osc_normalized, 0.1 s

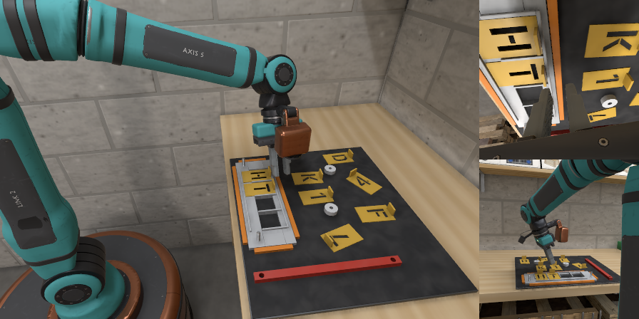R 563 243 72, 18 -33 -93, 87 49 0, 18. Camera 605 -293 507, -21 77 -60, 97 24 -3

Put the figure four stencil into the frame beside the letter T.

[0.089, 0.042, 0.002, 0.003, -0.002, 0.226, 0.62]
